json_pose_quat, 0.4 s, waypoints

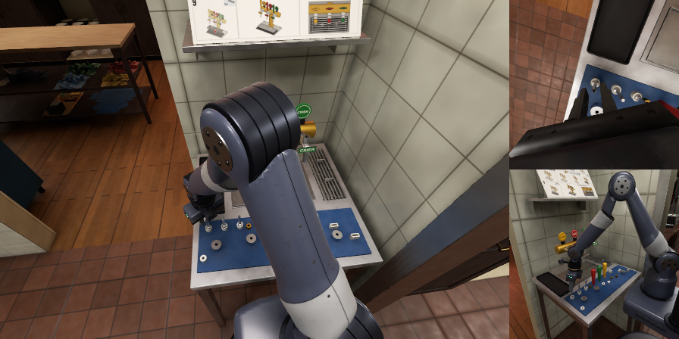R 434 249 86, 14 9 -99, 56 -83 0, 24. Base. Head -8 47. Camera 19 144 756, 67 -9 -74, -13 -99 0
{"arm": {"position": [0.434, 0.249, 0.086], "rotation": [0.024, -0.953, -0.290, -0.083], "gripper": 0.024}, "base": [0.000, 0.000, 0.000], "head": [-0.132, 0.827]}

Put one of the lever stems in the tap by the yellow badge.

{"arm": {"position": [0.436, 0.250, 0.070]}}
